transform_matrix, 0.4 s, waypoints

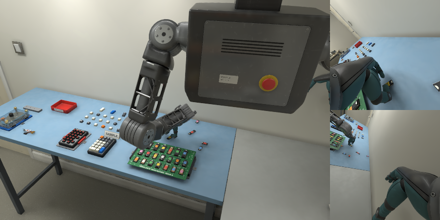R 352 -381 307, 1 0 -100, 64 77 0, 96, tips 15 -12 123, 21 106 124, 4 106 125, -13 107 122. L 286 282 17, 0 0 -100, -47 -88 0, 12, tips 18 -28 106, 18 -66 108, 6 -43 75, -10 -40 66. Base. Camera -721 81 803, 83 19 -52, 23 -97 1
right matrix: -0.765 0.643 0.010 0.352 0.643 0.765 -0.005 -0.381 -0.011 0.003 -1.000 0.307; gripper: 0.096; thumb: 0.015 -0.012 0.123; index: 0.021 0.106 0.124; middle: 0.004 0.106 0.125; ring: -0.013 0.107 0.122
left matrix: 0.882 -0.471 0.000 0.286 -0.471 -0.882 0.001 0.282 -0.001 -0.001 -1.000 0.017; gripper: 0.012; thumb: 0.018 -0.028 0.106; index: 0.018 -0.066 0.108; middle: 0.006 -0.043 0.075; ring: -0.010 -0.040 0.066
base: 0.000 0.000 0.000

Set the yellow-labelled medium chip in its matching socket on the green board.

right matrix: -0.765 0.643 0.010 0.352 0.643 0.766 -0.005 -0.382 -0.011 0.002 -1.000 0.308
left matrix: 0.882 -0.471 0.001 0.286 -0.471 -0.882 0.000 0.282 0.001 -0.001 -1.000 -0.005; index: 0.018 -0.065 0.107
